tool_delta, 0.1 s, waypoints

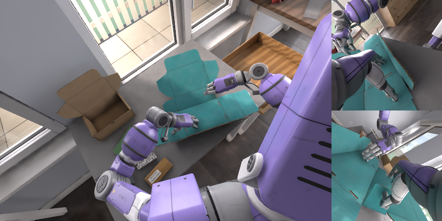R 116 723 442, -52 82 25, -82 -40 -41, 31, tips 15 15 108, 16 79 108, 6 44 74, -10 40 66. L -18 776 276, -4 100 1, -96 -4 -28, 96, tips 15 12 123, 21 -106 124, 4 -107 125, -13 -107 122. Base. Camera 795, -13 89 44, 99 14 0

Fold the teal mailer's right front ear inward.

R548454442479531521501t501500500i500500500m500500500r500501499 L501503510495502500500t500500500i500500500m499506503r500500500 B500500500
